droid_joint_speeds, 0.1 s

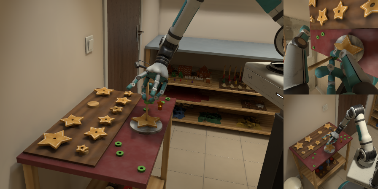R joints 45 40 113 -122 -50 -106, 502 -210 135, 41 50 -76, -85 -9 -52, 71, tips 0 -93 146, 13 -6 147, -12 -17 93, -6 15 148, -86 -28 147. Torso joints 793. Base. Camera 684 790 566, -14 -91 -38, -99 14 4

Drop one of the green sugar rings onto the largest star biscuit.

[0.00, 0.35, -0.12, 0.18, 0.11, -0.27, 0.65, 0.000, 0.000, 0.000, 0.000, 0.000, 0.000, 0.000, 0.000, 0.000, 0.000, 0.000, 0.000, 0.000, 0.000, 0.000, 0.000, 0.000, 0.000, 0.00]
